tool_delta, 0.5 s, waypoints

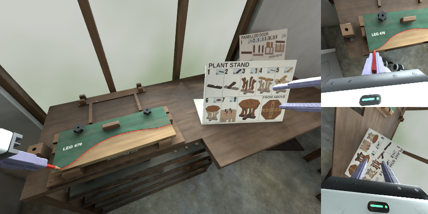R 386 277 315, -20 69 70, -41 -71 57, 55. L -363 399 151, 12 97 19, 94 -18 31, 11. Base. Head 6 46. Camera 547, 0 72 70, 100 0 0

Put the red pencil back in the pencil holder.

R501501500501500500500 L500474499505500500489 B500500500 E499500
